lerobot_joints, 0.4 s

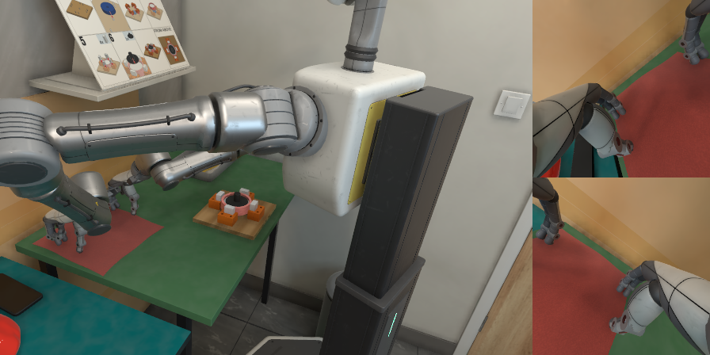R joints 61 -6 -78 64 21 -66 74, 617 255 34, 1 1 -100, 95 32 1, 51, tips 13 17 134, 26 85 135, 7 84 135, -11 44 71. L joints 56 80 -106 112 8 -44 117, 557 442 29, 1 0 -100, -95 -31 -1, 51, tips 13 -17 134, 26 -84 135, 7 -85 135, -11 -43 71. Torso joints 758. Base. Camera -330 735 696, 56 -69 -46, -74 -67 10
{"right_j1.pos": 60.6, "right_j2.pos": -5.8, "right_j3.pos": -77.8, "right_j4.pos": 64.3, "right_j5.pos": 21.1, "right_j6.pos": -66.4, "right_j7.pos": 73.9, "right_grip.pos": 49, "right_thumb_x.pos": 13.1, "right_thumb_y.pos": 17.3, "right_thumb_z.pos": 134.1, "right_index_x.pos": 25.8, "right_index_y.pos": 84.5, "right_index_z.pos": 135.3, "right_middle_x.pos": 6.6, "right_middle_y.pos": 84.4, "right_middle_z.pos": 135.4, "right_ring_x.pos": -10.6, "right_ring_y.pos": 43.5, "right_ring_z.pos": 71.4, "left_j1.pos": 56.3, "left_j2.pos": 80.4, "left_j3.pos": -106.5, "left_j4.pos": 111.9, "left_j5.pos": 7.9, "left_j6.pos": -44.4, "left_j7.pos": 116.6, "left_grip.pos": 49, "left_thumb_x.pos": 13.1, "left_thumb_y.pos": -17.2, "left_thumb_z.pos": 134.3, "left_index_x.pos": 25.6, "left_index_y.pos": -84.2, "left_index_z.pos": 135.2, "left_middle_x.pos": 6.7, "left_middle_y.pos": -84.5, "left_middle_z.pos": 135.4, "left_ring_x.pos": -10.6, "left_ring_y.pos": -43.5, "left_ring_z.pos": 71.0, "t1.pos": 757.5, "forward.pos": 0.0, "left.pos": 0.0, "turn_left.pos": 0.0}

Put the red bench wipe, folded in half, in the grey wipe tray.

{"right_j1.pos": 60.3, "right_j2.pos": -6.0, "right_j3.pos": -78.1, "right_j4.pos": 63.5, "right_j5.pos": 20.8, "right_j6.pos": -65.7, "right_j7.pos": 73.9, "right_grip.pos": 49, "right_thumb_x.pos": 13.0, "right_thumb_y.pos": 17.2, "right_thumb_z.pos": 134.1, "right_index_x.pos": 25.8, "right_index_y.pos": 84.4, "right_index_z.pos": 135.3, "right_middle_x.pos": 6.6, "right_middle_y.pos": 84.4, "right_middle_z.pos": 135.4, "right_ring_x.pos": -10.7, "right_ring_y.pos": 43.8, "right_ring_z.pos": 71.6, "left_j1.pos": 55.7, "left_j2.pos": 79.9, "left_j3.pos": -106.3, "left_j4.pos": 111.3, "left_j5.pos": 7.4, "left_j6.pos": -44.3, "left_j7.pos": 117.0, "left_grip.pos": 49, "left_thumb_x.pos": 12.7, "left_thumb_y.pos": -17.3, "left_thumb_z.pos": 134.3, "left_index_x.pos": 25.5, "left_index_y.pos": -84.2, "left_index_z.pos": 135.2, "left_middle_x.pos": 6.7, "left_middle_y.pos": -84.6, "left_middle_z.pos": 135.3, "left_ring_x.pos": -10.6, "left_ring_y.pos": -43.4, "left_ring_z.pos": 71.1, "t1.pos": 757.5, "forward.pos": 0.1, "left.pos": 0.0, "turn_left.pos": 0.0}
